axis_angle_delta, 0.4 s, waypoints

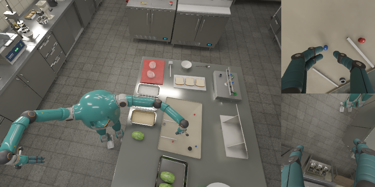R 385 -456 444, 0 0 -100, 0 100 0, 126, tips 0 -75 146, 12 74 147, -12 74 147. L 393 700 57, 0 4 -100, 19 -98 -4, 26, tips 0 22 145, 12 -21 146, -12 -21 147. Base. Camera 750 228 1540, -52 13 -85, 29 96 -3

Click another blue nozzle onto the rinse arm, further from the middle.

right position: 0.0 0.0 0.0
left position: 0.1 0.4 -0.2; rotation: 0.78 -0.62 0.10 0.2; gripper: 2.6; thumb: 0.0 0.1 0.0; index: 0.0 0.0 0.0; middle: 0.0 0.0 0.0
base: 0.0 0.0 0.0
